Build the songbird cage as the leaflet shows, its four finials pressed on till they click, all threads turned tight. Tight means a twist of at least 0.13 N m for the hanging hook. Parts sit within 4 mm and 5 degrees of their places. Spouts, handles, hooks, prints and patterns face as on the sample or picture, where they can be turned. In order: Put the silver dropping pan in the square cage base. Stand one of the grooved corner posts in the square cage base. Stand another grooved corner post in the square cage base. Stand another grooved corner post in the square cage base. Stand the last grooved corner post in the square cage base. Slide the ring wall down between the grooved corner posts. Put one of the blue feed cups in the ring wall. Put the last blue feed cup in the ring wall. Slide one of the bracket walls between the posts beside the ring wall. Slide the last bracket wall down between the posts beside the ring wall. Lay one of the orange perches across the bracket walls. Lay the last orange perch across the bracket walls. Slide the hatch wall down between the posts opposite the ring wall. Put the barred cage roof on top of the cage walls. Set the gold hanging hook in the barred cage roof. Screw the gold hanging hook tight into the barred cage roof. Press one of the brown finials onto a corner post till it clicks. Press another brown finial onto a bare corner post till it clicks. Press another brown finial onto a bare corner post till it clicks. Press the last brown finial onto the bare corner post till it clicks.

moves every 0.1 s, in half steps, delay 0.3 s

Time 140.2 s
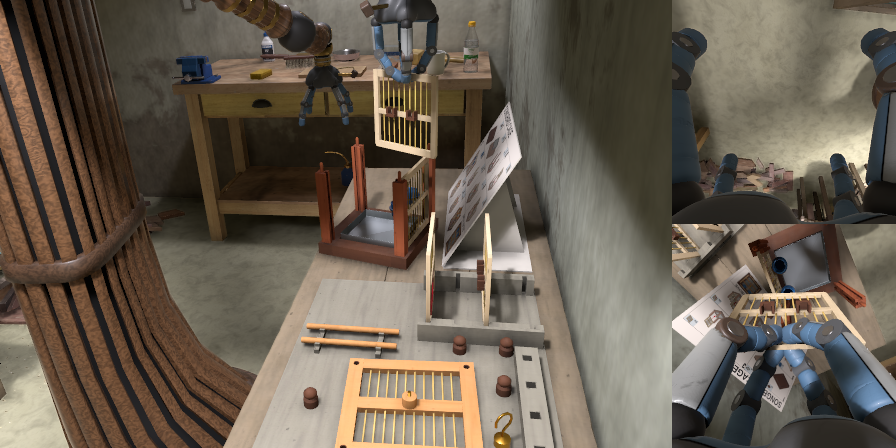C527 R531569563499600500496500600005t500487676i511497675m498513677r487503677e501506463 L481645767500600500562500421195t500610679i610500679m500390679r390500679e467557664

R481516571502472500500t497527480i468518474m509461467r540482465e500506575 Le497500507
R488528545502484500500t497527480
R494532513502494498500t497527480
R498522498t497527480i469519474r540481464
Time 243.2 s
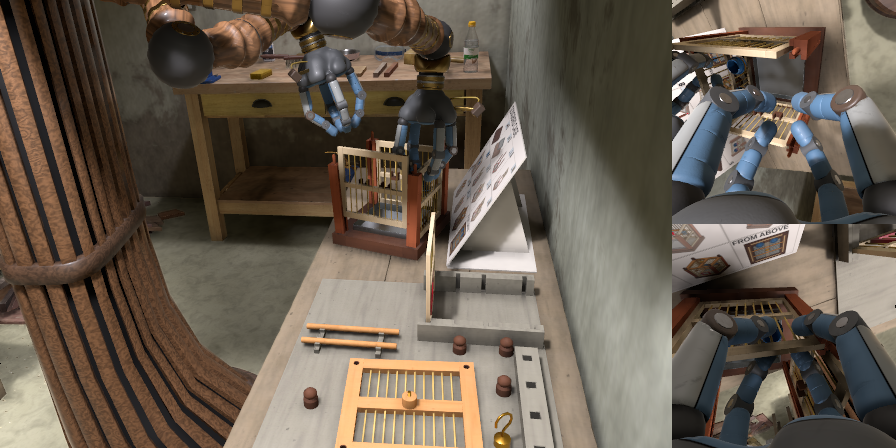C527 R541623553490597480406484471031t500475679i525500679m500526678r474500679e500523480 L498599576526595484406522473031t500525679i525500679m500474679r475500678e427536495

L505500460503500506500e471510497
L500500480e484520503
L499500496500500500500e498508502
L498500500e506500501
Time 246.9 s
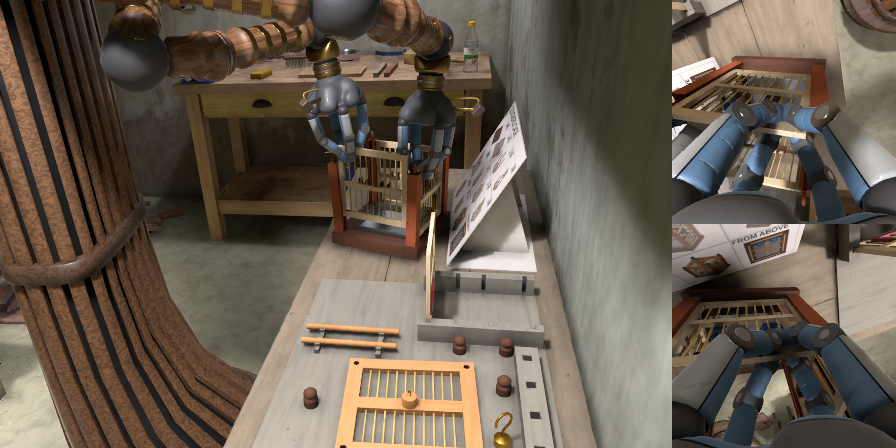C527 R541623553489597480406484471000t500493676i508499676m496509675r493500676e500524480 L500613561518598490405514473000t500507678i506499677m497491677r490498675e413541494

hold
R498498500 L496496501
R500500500 L492498501m505538468r534503472
R502500500 L488498502
R504500499 L487498505
R506500499 L487496505
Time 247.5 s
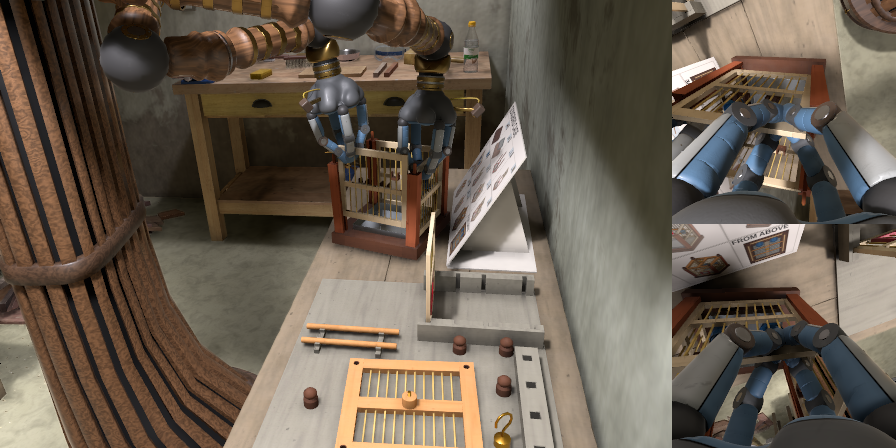C527 R541623553489597480406484471000t500494676i508499676m496509675r493500676e500524480 L500613560518598489405514473000t500507678i506500677m498491677r490498675e413541494

R506500499 L485496505
R508500499t500524482i462500467m505463469 L483498505
R510502498 L481498506
Rt500524481m505462468r538497466 L481498506
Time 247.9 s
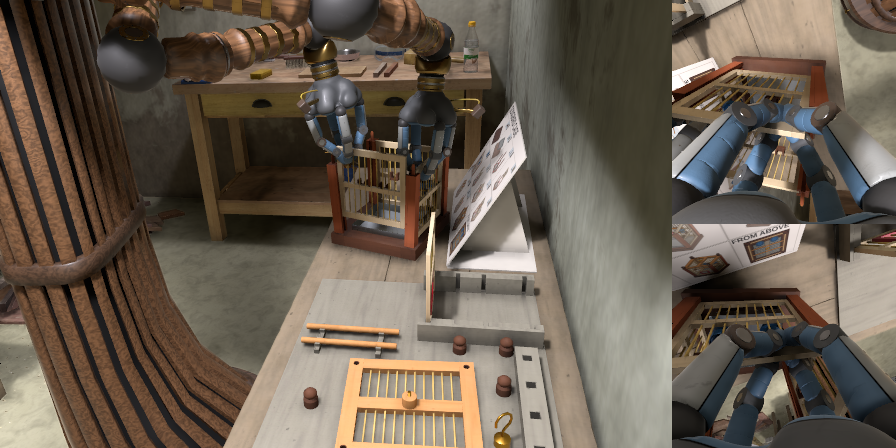C527 R541623553489597480406483471000t500495675i508501676m495510676r494501676e500524480 L499613561518598489405515473000t500506677i507500677m498490677r491497675e412542494

Rr538498467 Lt500472478m501542464r534504470
R511500496
Ri461498466
Rt500522482
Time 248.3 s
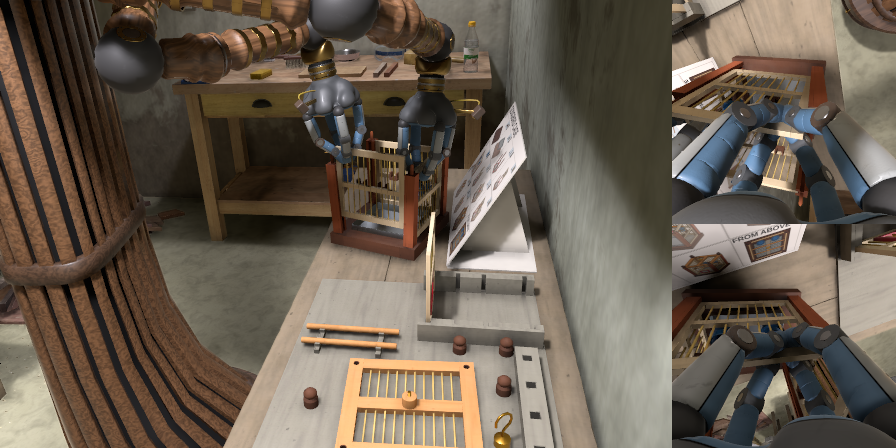C527 R541624553488597481406483470000t500497674i508502676m494511676r493503676e500524480 L498613561519598489405516473000t500505677i507500677m499489678r491496675e411542494

L484498503
R513500495 L482498503
R515500495 L478498504
R517500493r538497466 L477498506
R519500492 L477498506t500473479
R521500492 L475498507
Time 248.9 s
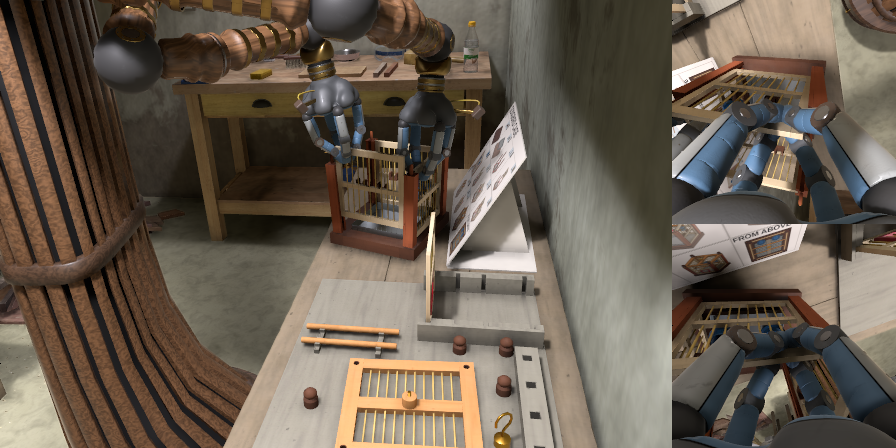C527 R541624554488597481406483470000t500498674i508503676m494512676r493503676e500525481 L497613561519598489405516473000t500505676i507499677m499489678r491495675e410542494

Rm506460467 L473498507
R523500492t500520484 L473496507
R527500491 L471496508
L469496508
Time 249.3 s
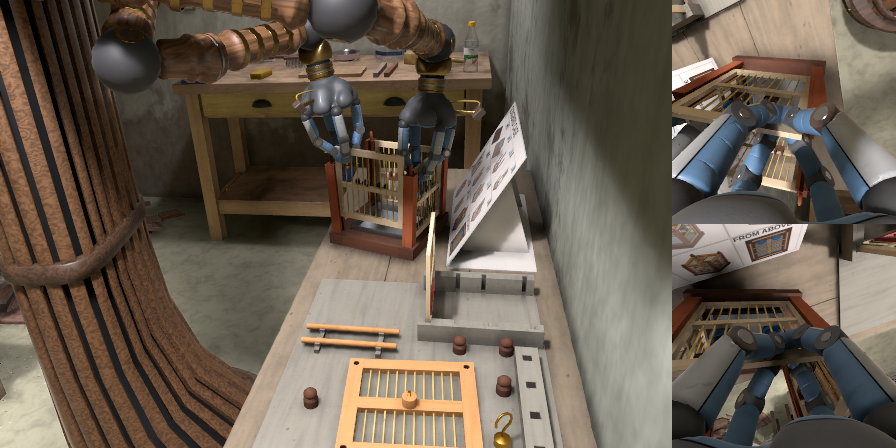C527 R541624554488597481406482470000t500499673i508504676m494513677r493504677e500525481 L497613561520597489405516474000t500503676i507498677m499488678r491494675e409542494

hold
R528498489 L471496508
hold
Lm500546462
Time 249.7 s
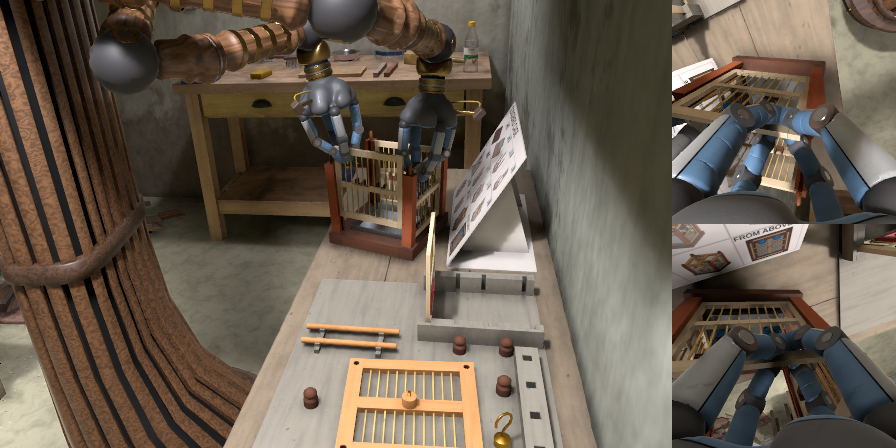C527 R541624554488597481406482470000t500500672i507506676m493514677r492506677e500525481 L496613561520597489405517474000t500502675i507496677m499486679r491492675e408542494

Lt500477481
hold
R528498489 L471494507
R531498490 L469494508
L467494508
R532498488m507457465 L465494509e497490496
R532498488 L465494509
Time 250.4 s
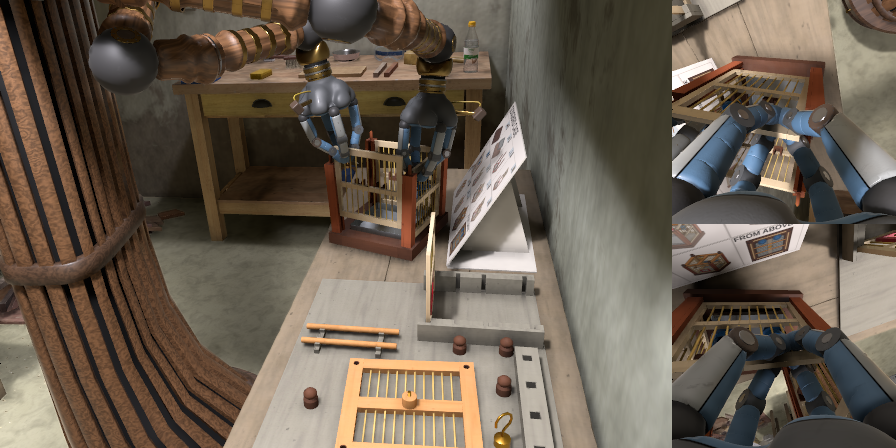C527 R541624554487597481406482470000t500501672i508508676m493515678r492507677e500525482 L496613561520597489405517473000t500501675i507495677m500485679r491491675e408542494

R534498487 L463492509
R536498487 L463492509
R536498487r541492464 L463492509i460507464m499549460
R538500487t500516487m507454464 L461492511
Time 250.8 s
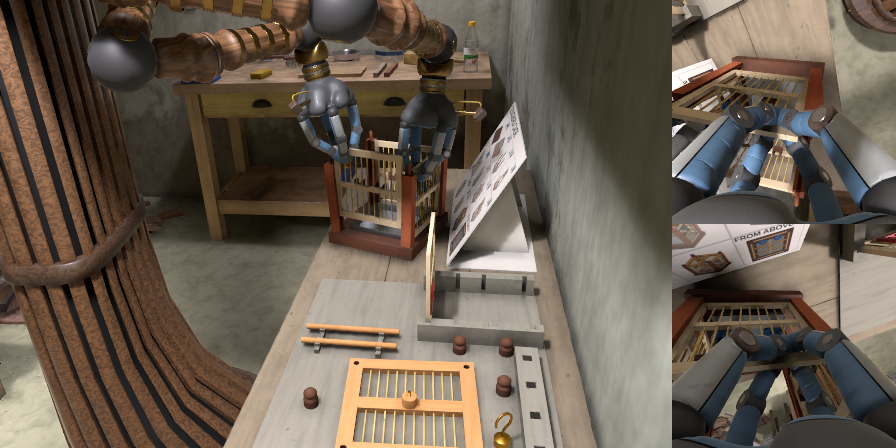C527 R542624554487597481407482470000t500502671i507510676m493517678r491508677e500525482 L495613561520597489405517473000t500500674i508493677m501483680r491489675e408541494

L461492511
R538498485 L459490512m499551459
R540498484i463489467
hold
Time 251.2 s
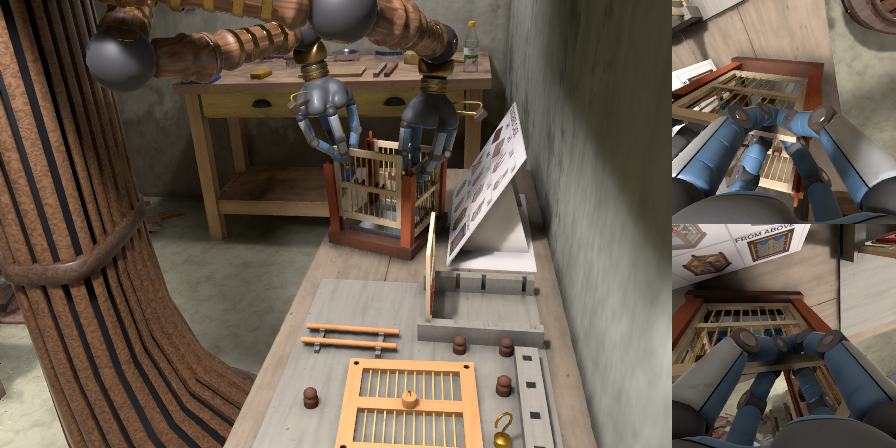C527 R542625554487597481407481470000t500503670i506511676m492519679r490510678e499525482 L494613561520597489405517473000t500499673i509491678m501482681r491488675e408541494

Rt500514488
Rr542489463
hold
L461490511
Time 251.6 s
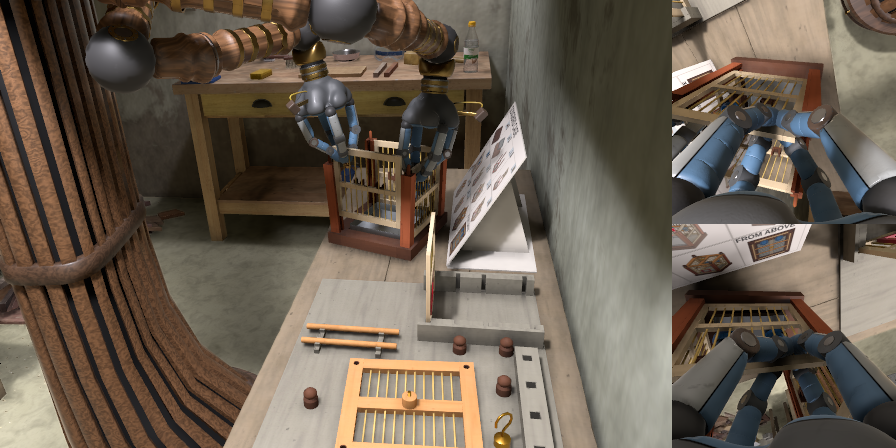C527 R542625554487597481407481470000t500504670i507513676m492520679r490511678e499525482 L494613561520597489405516473000t500499673i509490677m501481682r491486674e407541494

L461486511
L461484511
L461482511
L461480509m499553457
R538500485 L459480510
L459480512
L461478511
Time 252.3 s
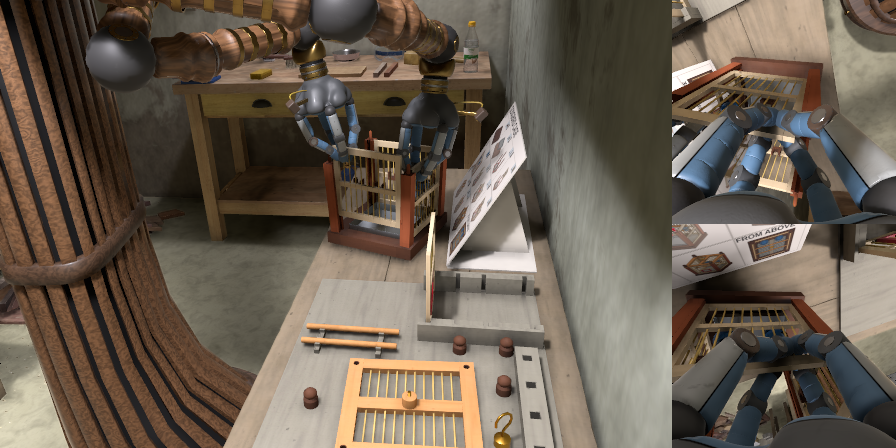C527 R542624554486597481407481470000t500505669i507513675m492520679r490511678e500525482 L494612561520597488405516473000t500499673i508490677m501480682r491486674e408541494

L461478511
hold
hold
hold
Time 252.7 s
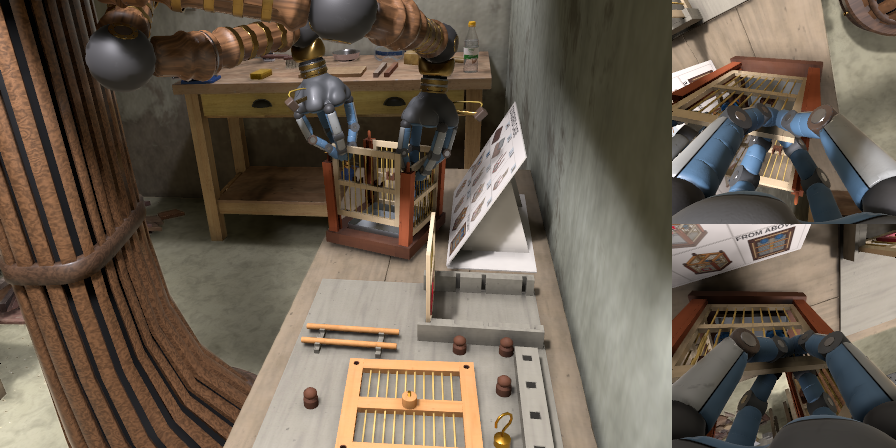C527 R542624554486597481407481469000t500505669i507514675m492521679r489512678e500525483 L493611561519597488405516473000t500498673i508490677m501480682r491486675e408540493

R537502483 L467486510
R534502484 L473488509
R530500484e501496504 L479488508
Re501494504
hold
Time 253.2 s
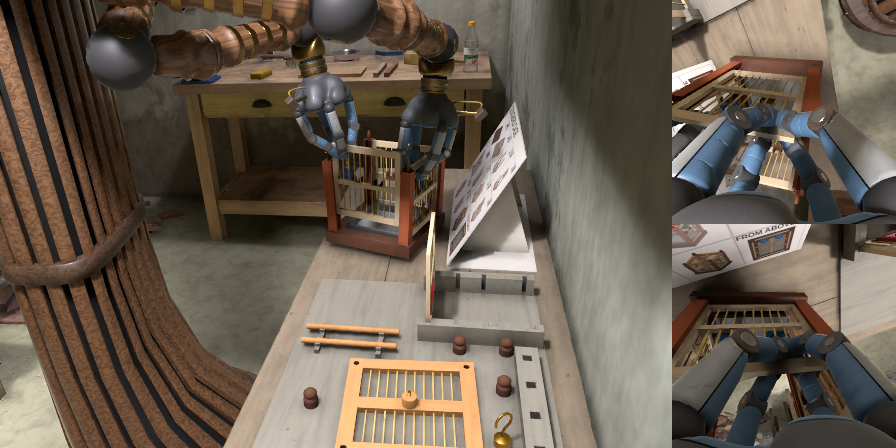C527 R542624554487597481407481470000t500505669i507514675m492520680r489511678e499525482 L494611561519597488405515473000t500499673i508490677m501480682r491486675e408540493

hold
R498498500500500500500 L498498500500500500500
hold
Rt500516486 L490494502i461506465m500549460
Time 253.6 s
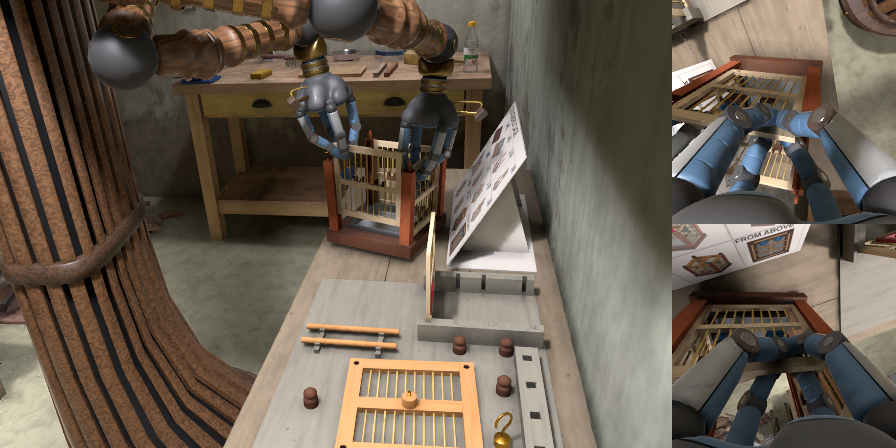C527 R542624554487597481406482470000t500504669i506513675m492519679r489510678e500525482 L494611561519598488405515473000t500499673i508490677m501480682r491486675e409540493

Rm507459466r540496465 Lm500547460
Rt500519484
Rt500517486i466496471m505462470r537496469
R507498497t500508494i483498489m503481489r518498488 L490494500
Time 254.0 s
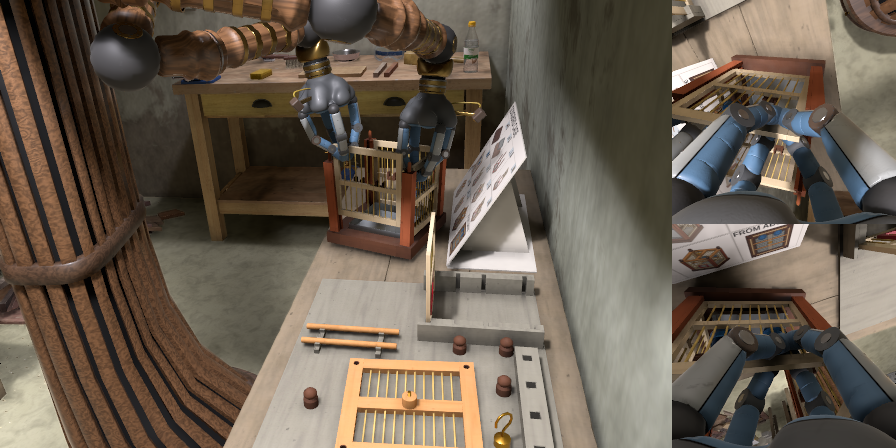C527 R541625554486597481407480469000t500500673i507505676m493513677r492505677e499525482 L495612561519597489405516473000t500501674i507496677m500485680r491491675e409540494

R503498495t500499500i499500500m500499500r500499500 L492498500
R501498496t500499500i501500500m500501500r499500500 L494500499
R499498496t500498500i501500499m500500499r499499499 L496500499m500546461
R497498496t500498500i502499499m501500498r499498499 L500500498r533508471
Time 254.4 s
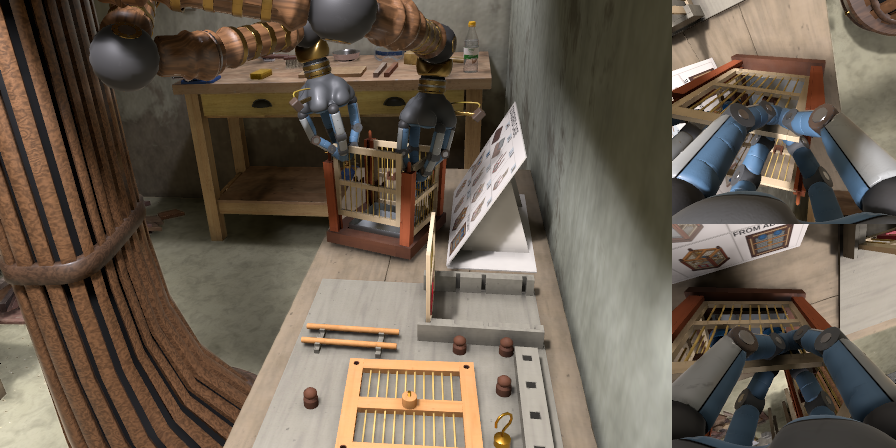C527 R540625554486597481407481469000t500499673i508505677m492515678r490506678e500525481 L495612561519597489405515473000t500501674i507497677m500486680r491491675e409540494

R495498497t500492501i504498499m503504499r496496499 L502502498m499545462r533507471
Rt500483504i511497501m505512500r488494500 L502500498
Rt500481504i513497501m505512500r485493500 Lt500475480r533506471
Rt500486504i511497502m505507501r486493501 Lm499543463
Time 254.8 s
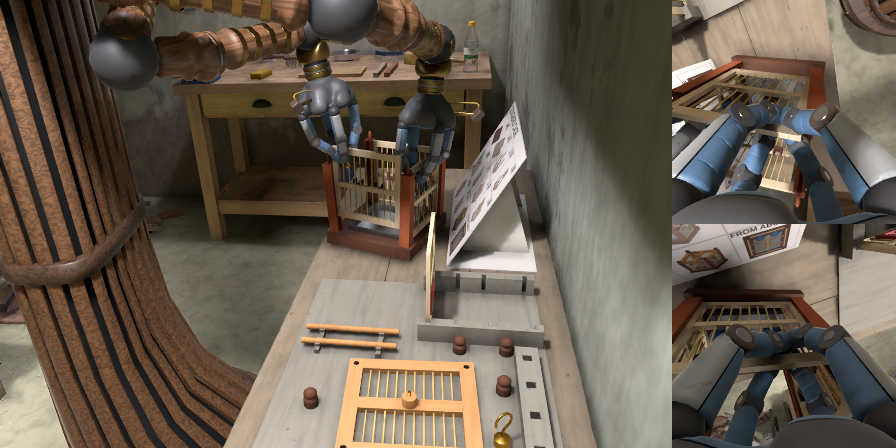C527 R540625553487597481407481470001t500497673i512506677m493517678r487507678e500525480 L496613561519598489405515473000t500503675i507498677m501488679r492493674e409541494

Rt500493502i506497501m503501501r493497501 L498498500
Rt500497501m502498501r499500501 Lr533505471
Rr502501500
R498486500t500499501m500498500r503502500
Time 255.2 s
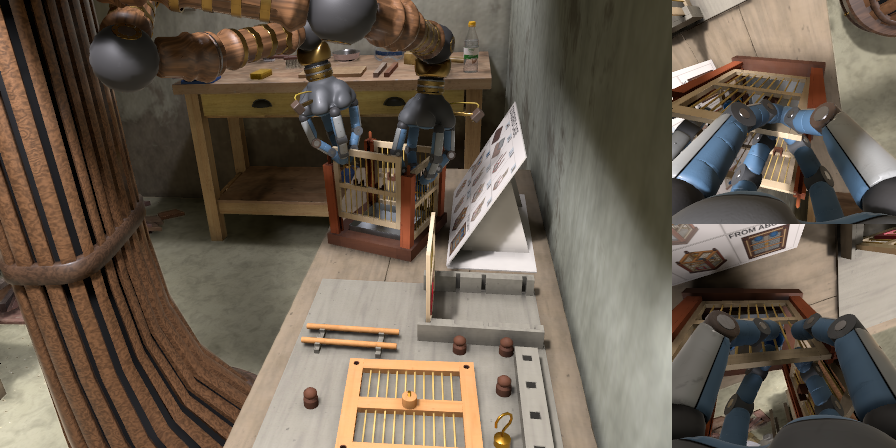C527 R540625553487597481406482470032t500476678i525502679m499528679r471498678e500525480 L496613560519598489405515473000t500503675i507498677m500488679r492493674e409541494

R498466498i500499500
R500448498e507470495
R502440498e507464495
R502436500e505470493
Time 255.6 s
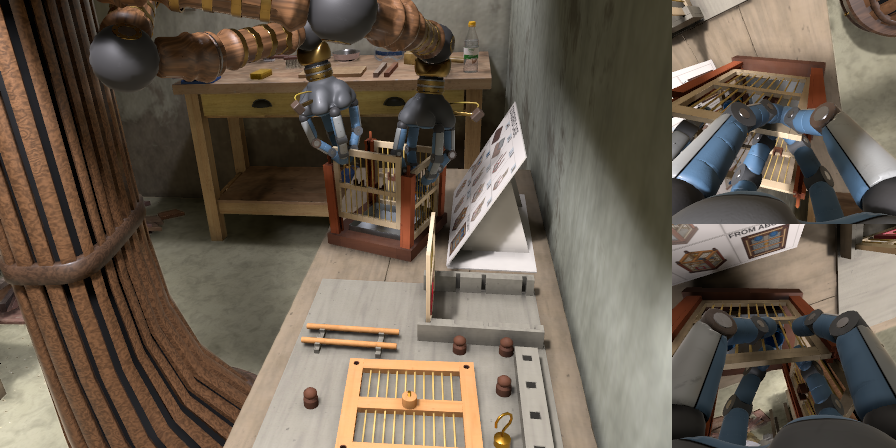C527 R540622553487597481406482470032t500474679i525501679m500527679r474500679e500524479 L496613560519598489405515473000t500503675i507498677m500488679r492493674e409541494

R502436500e505470495
R496444491504494499500e503474475 Lr533504470
R488454482510488498500e501480449 Lm498543464
R481472473514482497500e498488433
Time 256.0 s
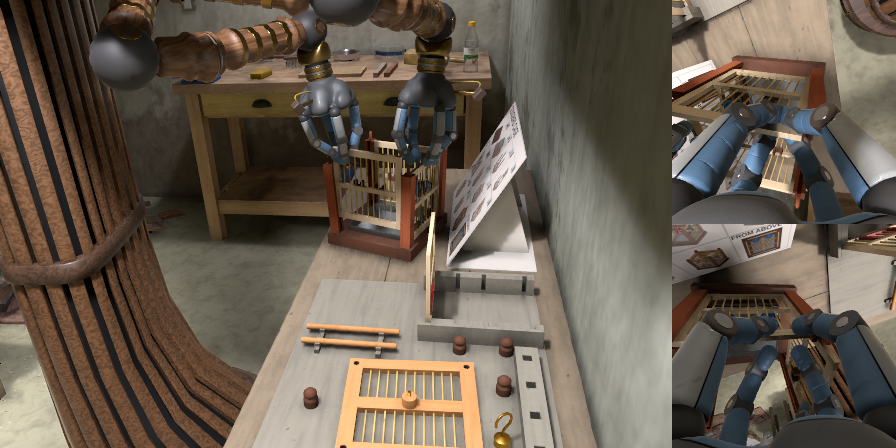C527 R541608552487597481406482470032t500474679i525500679m500526679r474500678e501516476 L496613560519598489405515473000t500503675i507498677m500488679r492493674e409541494

R476488468517478495500
R473496466519476494500
R473498466520476496500
R476498472518480497500
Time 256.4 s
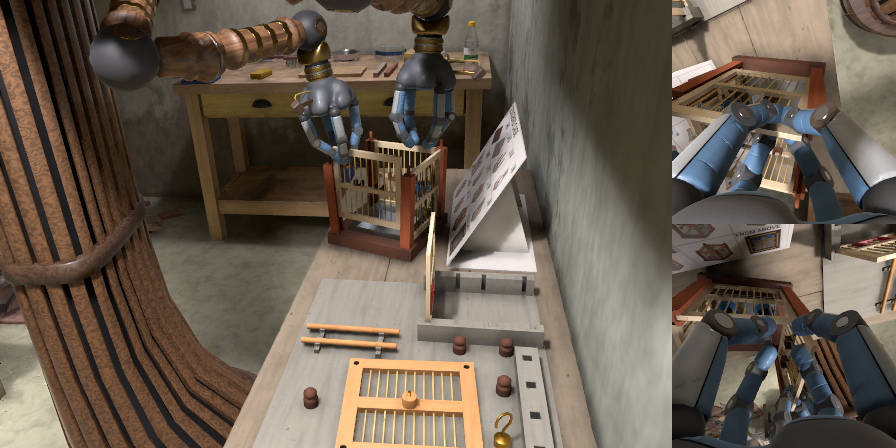C527 R538602547493599489411489457032t500474679i525500679m500526679r474500678e501513462 L496613560519598489405515473000t500503675i507498677m500488679r492493674e409541494

R482498479514484497500 Lr533503470
R490500490508492499500
R496500499
hold
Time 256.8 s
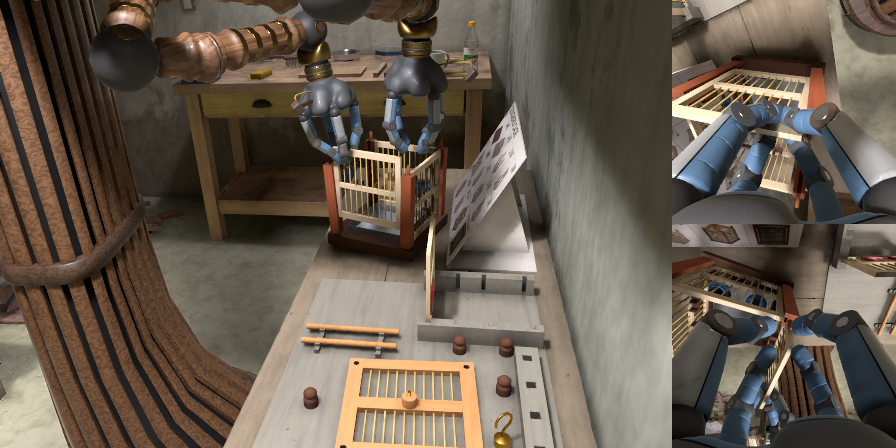C527 R534602542497600501418498443032t500474679i525500679m500526679r474500678e497515445 L496613560519598489405515473000t500503675i507498677m500488679r492493674e409541494

hold
R494516499500502502500
R491532498500506502500e498516502
R494540499498506502500 Lm497543464
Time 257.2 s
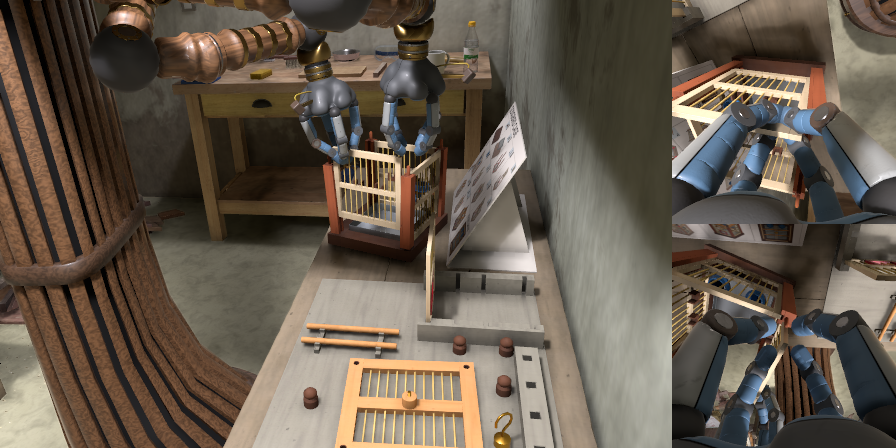C527 R533602541497600503419499442032t500474679i525500679m500526679r474500678e496515444 L496613560519598489405515473000t500503675i507498677m500488679r492493674e409541494

R496540501
R496538503
R496532503
R498518502 Lr534502470
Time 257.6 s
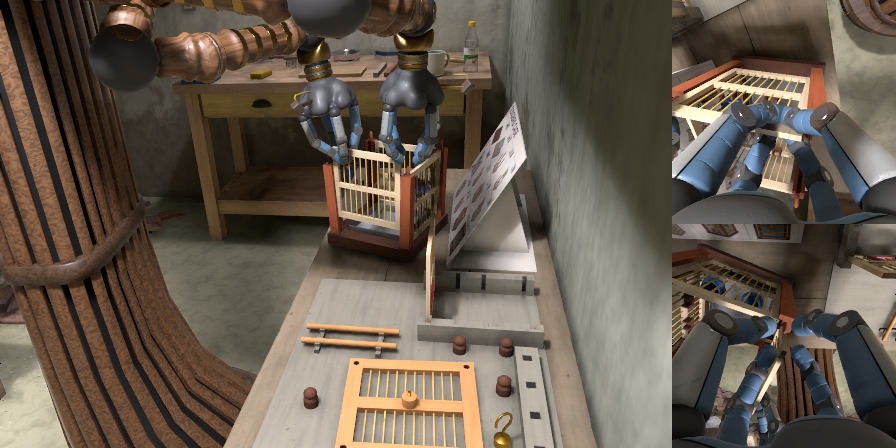C527 R532609540495600503417497444032t500474679i525500679m500526679r474500678e496520445 L496613560519598489405515473000t500503675i507498677m500488679r492493674e409541494

hold
hold
R496498501
Rt500503500i498500501m500497500r502500501
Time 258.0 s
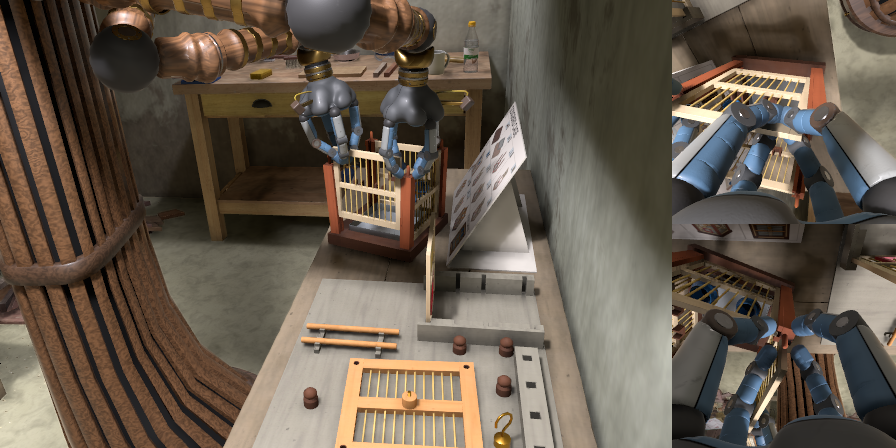C527 R532615540495600503417497444032t500474679i525500679m500526679r474500678e495522445 L496613560519598489405515473000t500503675i507498677m500488679r492493674e409541494

Rt500506500i496500501m500494500r504500501
R498500502i495500500r505500500
Rt500506499i494500499m500494499r506500499 Lr534503469
Rt500506499i494500499m500494499r506500499
R496498503t500505500i495500500m500495500r505500500 Lr534502469
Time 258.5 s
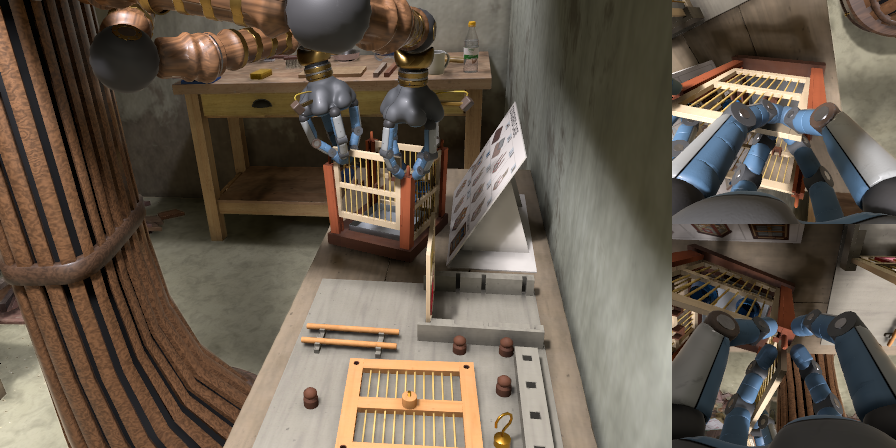C527 R532615540495600503417498444024t500478679i523500680m500522679r476500680e495522445 L496613560519598489405515473000t500503675i507498677m500488679r492493674e409541494

Rt500504500i495500500m500500499r505500500
Rt500505500i495500500m500501499r500500499
Rt500506500i494500500r500500499
Rt500506499i499500499 Lm496543464
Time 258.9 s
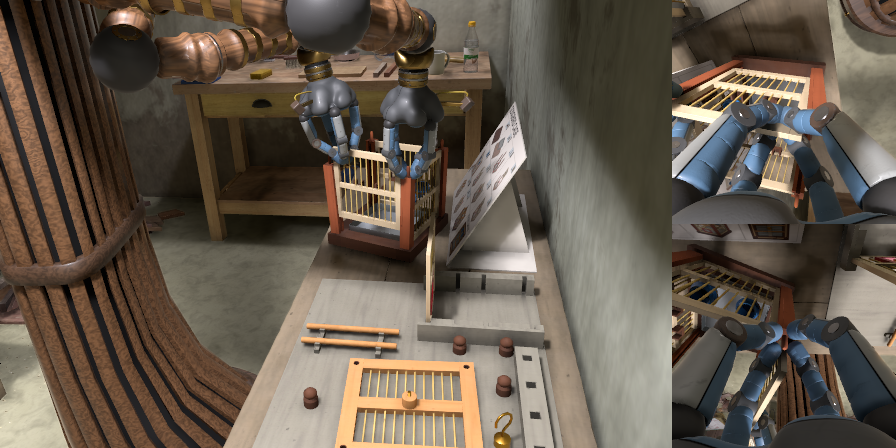C527 R532615540495600502417497444014t500484679i517500679m500519680r482500680e495522445 L496613560519598489405515473000t500503675i507498677m500488679r492493674e409541494

Rt500507499 Li461502465
Rt500508495i488500494m500490495r510500495
Rt500519486i471500482m500473483r527499483
Rt500529477i458500467m500459469r541499468
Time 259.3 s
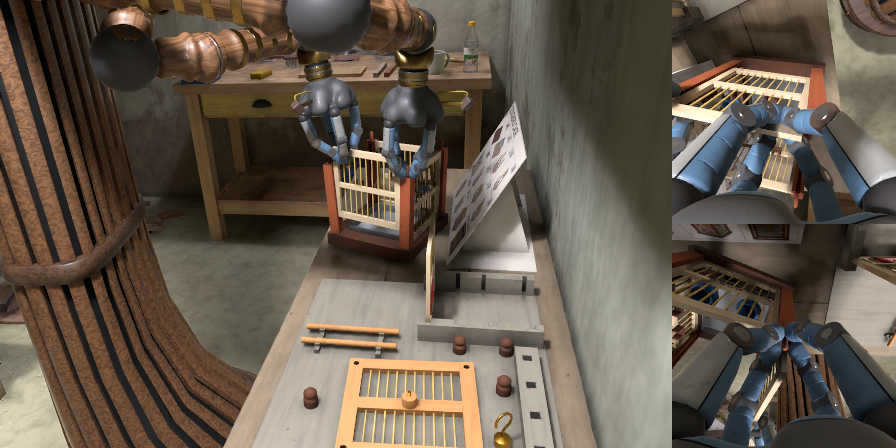C527 R532615540495600502417498444013t500488680i514500679m500521679r481501679e495522445 L496613560519598489405515473000t500503675i507498677m500488679r492492674e409541494

Rt500532476i455500462m499456465r545500464 Lm496542465
Rt500527479m497464471
Rm494467473 Lr535504468
Lm501542463r533509471
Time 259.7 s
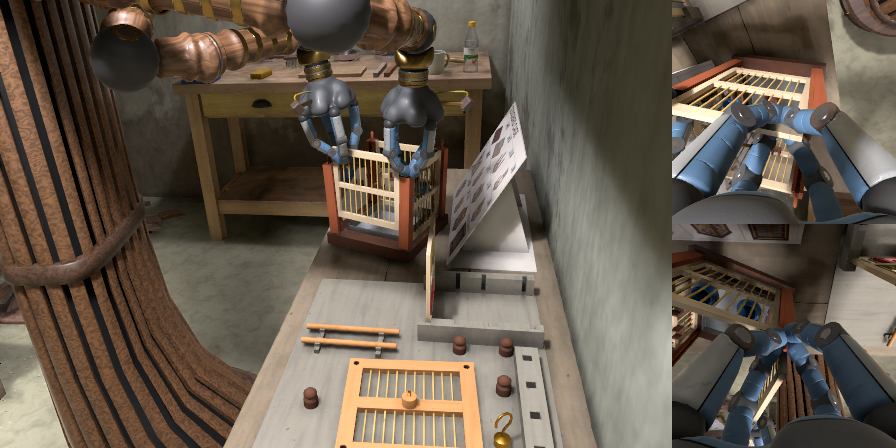C527 R532615540496600503417498444000t500494676i512499679m506511674r480501680e495522445 L496614560519598489405515473000t500504676i506498677m500489679r492491674e409541494

hold
Lm501542464
R499500504
hold
R498502502
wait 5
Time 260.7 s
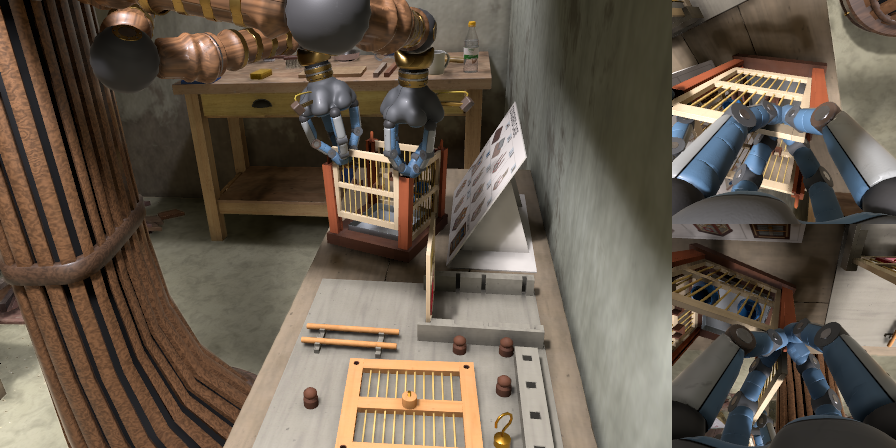C527 R532615540495600503418498444000t500494676i512499679m506511674r480501680e495523445 L496614560519598489405515473000t500505677i506497676m499490678r491492674e409541494

R498498502500500500500
Lt500472478m501541465
hold
hold
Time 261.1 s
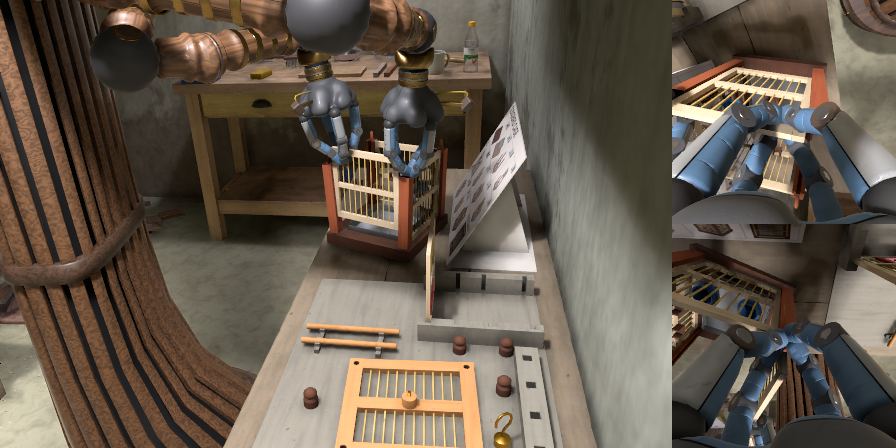C527 R532615540495600503418498443000t500494676i512499679m506511674r480501680e495523444 L496614560519598489405515473000t500505677i506497676m499490678r491492674e409541494

R496498503500500500500
hold
Ri457501462
R498498502m494468473 Lt500473478i463502466m502540465r532509471
Rt500524480i459502464m495469474 Lm502540466
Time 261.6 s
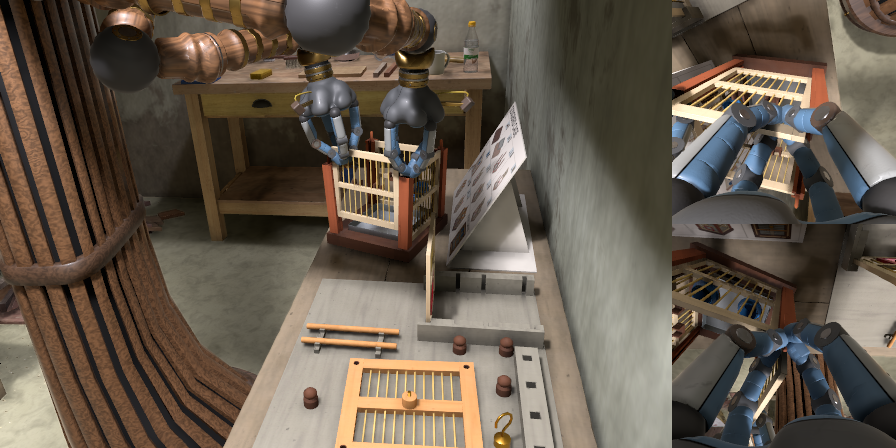C527 R532615540495600504418498442000t500494676i512499679m506510674r480501680e495523444 L496614560519598489405515473000t500505677i506497676m499490678r491492674e409541494

Rt500514487i471502476m495479484r534499476 Lm501540466
Rt500496498i494502493m495498498r514499492 Lt500472477
Rt500484503i510502501m494511505r500499499
Rt500485504i511503502m494514506r498500500
Rt500489503m493512505r498500500
Ri504500501m497505502
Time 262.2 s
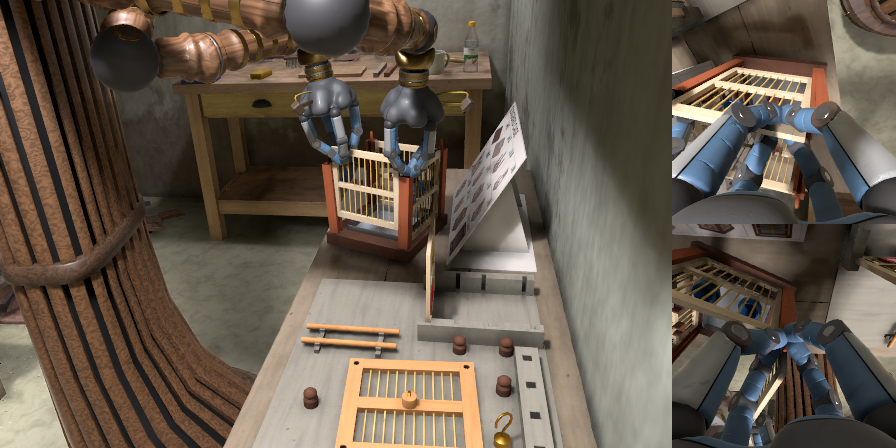C527 R532615540494600504418498443006t500489675i514499677m504514675r481500679e495523444 L496614560519598489405515473000t500505677i505498676m499491677r491492674e409541494

Rm499500500
Rt500500501i499499500m501498500
R498500502501502504500m501498500
R498500502503504507500t500501500m501498500 Lt500471477m501539467r533508471
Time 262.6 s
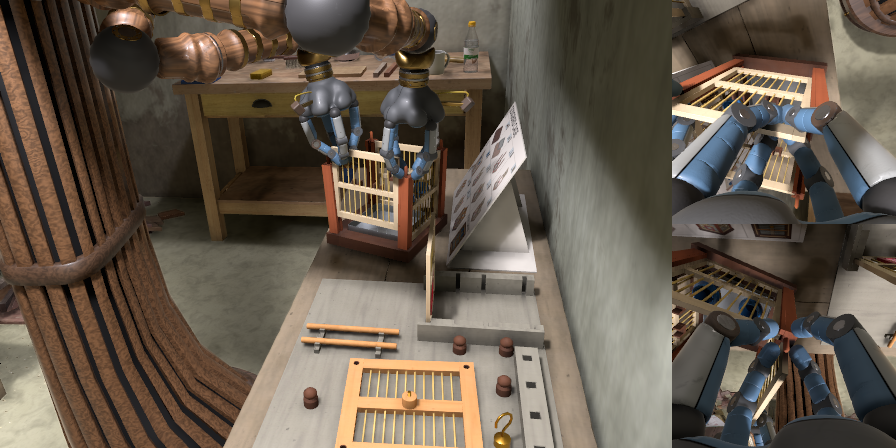C527 R532615540495600504418498443026t500478678i523501679m498524679r479500679e495523444 L496614560519598489405515473000t500506677i506498676m499491677r491492674e409541494

R500498502503504507500i499500500
R500496500503502507500m500497499
R500496502503500506500i499499499
Rt500501500i499499499m501497499
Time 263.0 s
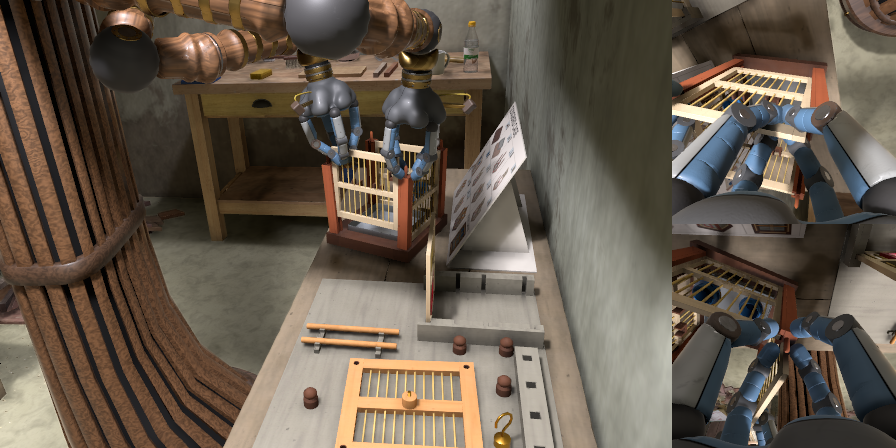C527 R532615540490599506417495445025t500478679i522501680m500523680r479500679e495524444 L496614560519598489405515473000t500506677i506498676m499491677r491492674e409541494

R496498503m501499500
hold
Rt500502500i497500500m500497500r504500500
Rt500504500i496500500m500495500r506500500
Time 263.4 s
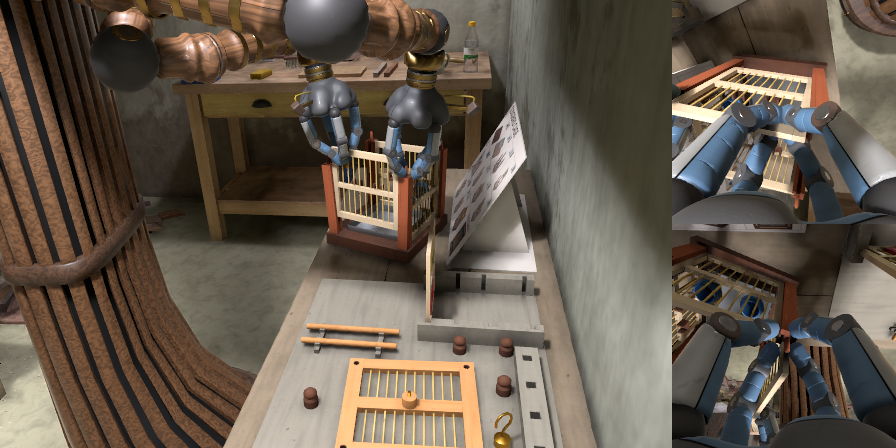C527 R532615540488599507417494445021t500479678i521500679m500520679r479500679e495525444 L496614560519598489405515473000t500506677i506498676m499491677r491492674e409541494

Rt500504500i495500500m500495500 Lm501538468
Rt500504500i495500500m500500499r506500499
Rt500504500i495500500r506500499
Rt500504500i495500500r506500500 Lt500470476
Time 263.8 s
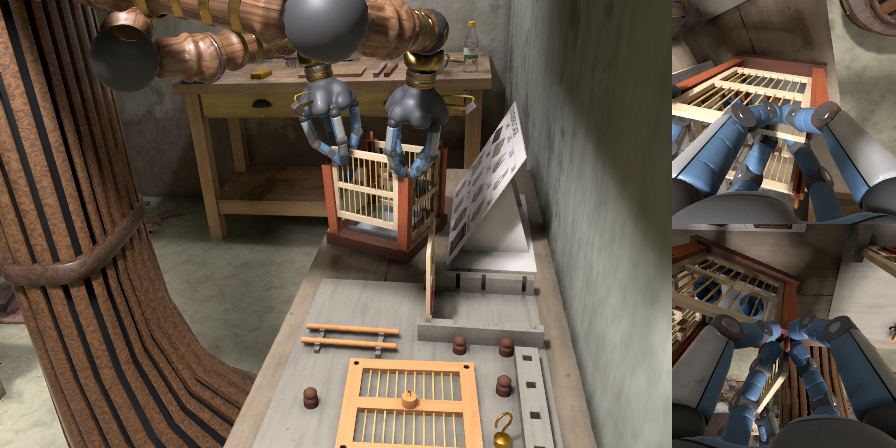C527 R532614540488599507417494445015t500483679i517500679m500518680r484500679e494525444 L496614560519598489405515473000t500506677i506498676m499491677r491492674e409541494

Rt500504500i495500500r505500500
Rt500505500i499500499r500500499
Rt500505500i499500499r499500499
Rt500506499
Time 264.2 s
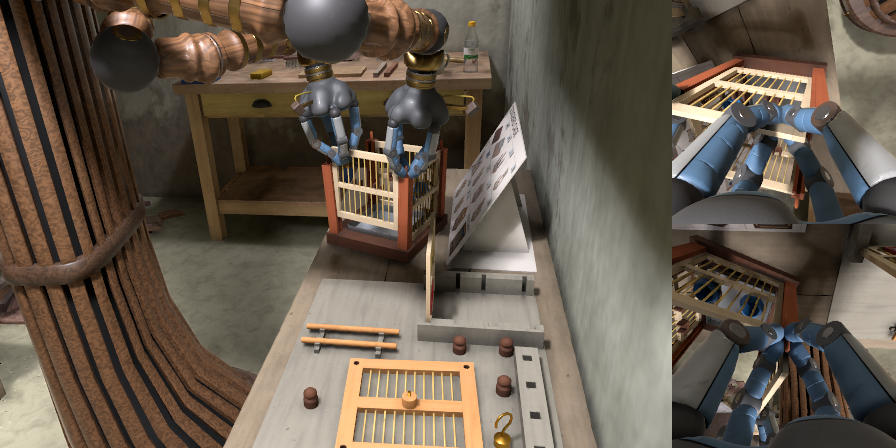C527 R532614540488599507417494445013t500487679i513500680m500520679r488500680e495525444 L496614560519598489405515473000t500506677i506498676m499491677r491492674e409541494

Rt500503498i495500498m500497499r506499498
Rt500509494i485499492m500487494r516499492
Rt500519486i470499479m500472482r531499479
Rt500521485i468499477m499471480r533499476
Rt500522484i464500473m498469478r536499473
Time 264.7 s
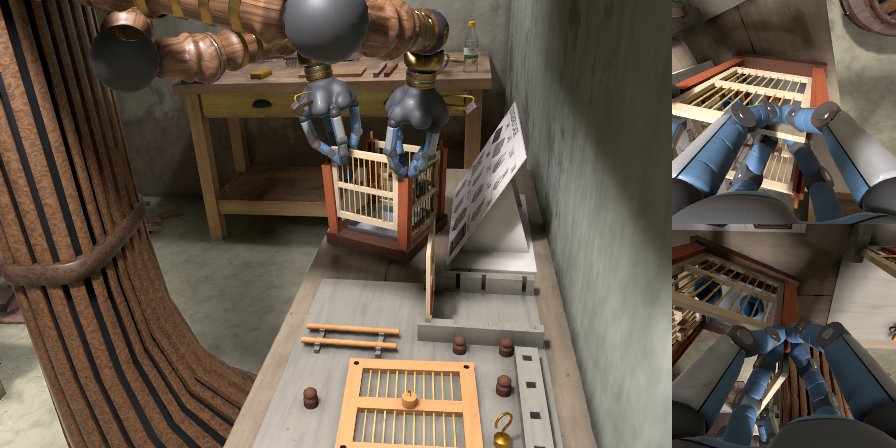C527 R532615540488599507417494445009t500490679i513501679m500519679r488501680e494525444 L496614560519598489405515473000t500506677i505498676m499491677r491492674e409541494

Rt500524482i461500469m495469477r540499468 Lm501538469
Rt500526479i458500464m495466473r543499463
Rt500527478i456500462m495465471r545499461
Rt500527479m494466472
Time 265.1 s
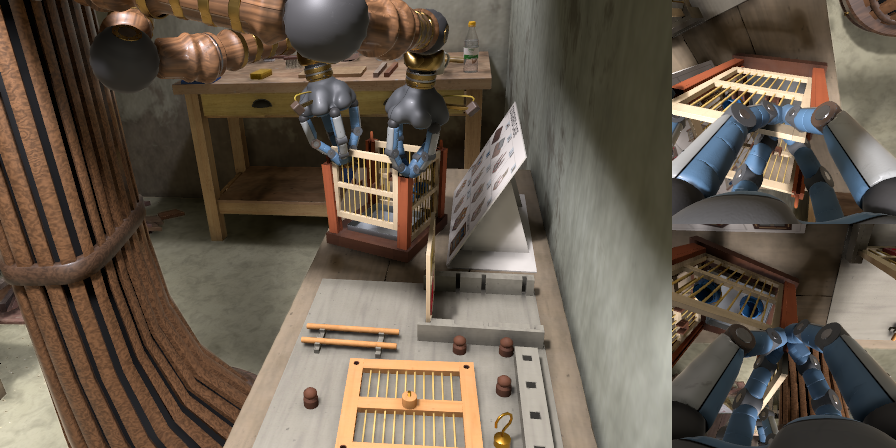C527 R532615540488599507417494445000t500493677i512500679m505512675r489501679e495525444 L496614560519598489405515473000t500506677i505498676m499491677r491492674e409541494

R496498503i457501463r543499462
Rm495468473r542497463 Lt500471478m501540465r533507472
Rt500497502i499501501m495507505r500497501
Rt500499502i497501501m494505505r502497501
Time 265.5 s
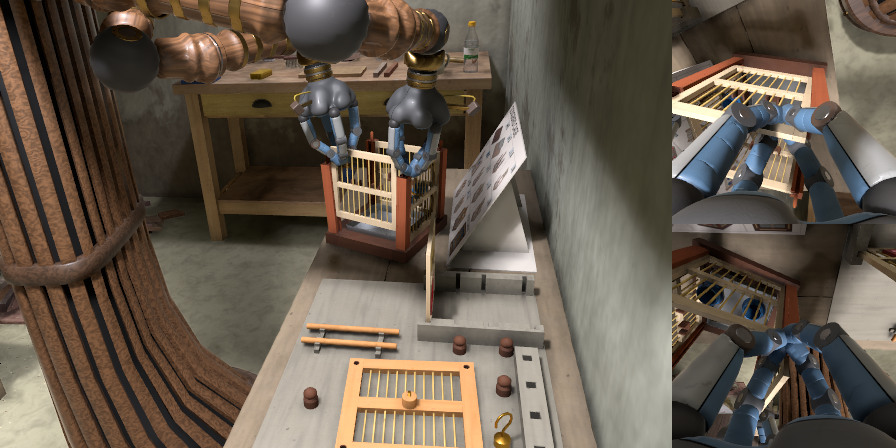C527 R533615540488599507417494445000t500494676i511499678m505510674r492503678e495525444 L495614561518598489405515473000t500506677i505498676m499491677r491493674e409541494

Rt500493502i504502500m495506504r493498501
Rt500488500i508502498m494510503r490500499
R493498505t500481501i513502498m494517502r485500499
Rt500482500i517501500m493522501r482500500
Rt500487500i515500501m496518500r485499501
